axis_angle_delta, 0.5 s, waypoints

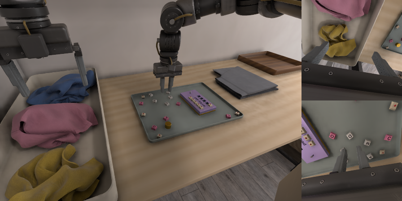R 536 -428 75, -1 0 -100, 50 86 0, 25. L 550 -35 251, 0 0 -100, -36 -93 0, 110. Camera 192 21 423, 56 -58 -59, -71 -70 1

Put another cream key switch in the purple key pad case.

right position: 8.9 5.0 -1.9; rotation: 0.02 -0.18 -0.98 4.0
left position: 0.0 0.0 0.0
